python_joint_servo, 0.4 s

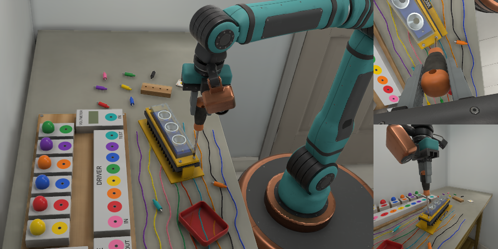R joints -22 -7 96 0 92 -66, 541 194 232, 0 0 -100, -100 4 0, 30. Camera 772 1084 971, -17 -74 -65, -99 13 10
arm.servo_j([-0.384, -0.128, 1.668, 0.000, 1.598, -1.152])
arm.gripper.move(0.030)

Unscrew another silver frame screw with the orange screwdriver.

arm.servo_j([-0.379, -0.127, 1.668, 0.001, 1.601, -0.122])
arm.gripper.move(0.021)
